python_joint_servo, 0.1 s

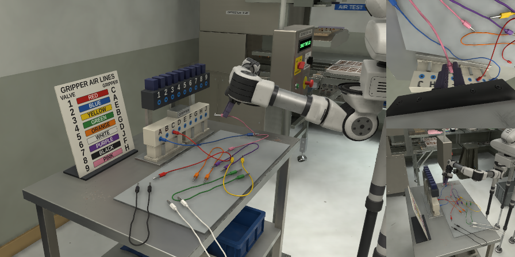R joints -16 105 90 103 -80 -92 -104, 729 -271 149, 41 11 -91, -30 95 -1, 13. Torso joints 688. Base. Camera 346 1189 652, 32 -88 -35, -94 -34 0
arm.servo_j([-0.279, 1.833, 1.564, 1.799, -1.403, -1.613, -1.822])
arm.gripper.move(0.013)
torso.move(0.688)
base.move(0.000, 0.000, 0.000)

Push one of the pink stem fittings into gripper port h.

arm.servo_j([-0.294, 1.804, 1.562, 1.757, -1.364, -1.468, -1.489])
arm.gripper.move(0.000)
